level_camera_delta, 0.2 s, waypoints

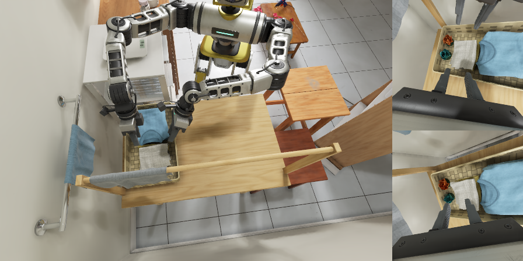R -231 712 265, 5 91 -40, -11 41 91, 35. L -98 713 282, -41 81 -41, -11 40 91, 35. Base. Camera 885, 0 92 39, 100 0 0

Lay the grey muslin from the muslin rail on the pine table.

R500500500500500500500 L501500500
